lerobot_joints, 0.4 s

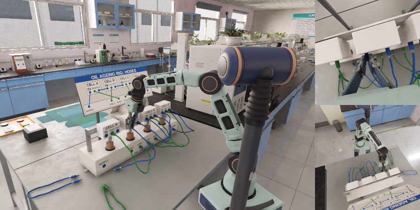R joints -32 23 4 81 -7 59 17, 541 325 224, 30 11 -95, 36 -93 0, 12. Torso joints 272. Base. Camera -441 663 727, 83 -43 -34, -45 -89 2
{"j1.pos": -31.7, "j2.pos": 22.6, "j3.pos": 3.7, "j4.pos": 80.5, "j5.pos": -6.8, "j6.pos": 59.1, "j7.pos": 16.7, "grip.pos": 9, "t1.pos": 271.7, "forward.pos": 0.0, "left.pos": 0.0, "turn_left.pos": 0.0}

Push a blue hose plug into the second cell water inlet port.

{"j1.pos": -31.7, "j2.pos": 22.3, "j3.pos": 3.7, "j4.pos": 81.1, "j5.pos": -6.9, "j6.pos": 58.4, "j7.pos": 16.7, "grip.pos": 18, "t1.pos": 271.7, "forward.pos": 0.0, "left.pos": 0.0, "turn_left.pos": 0.0}
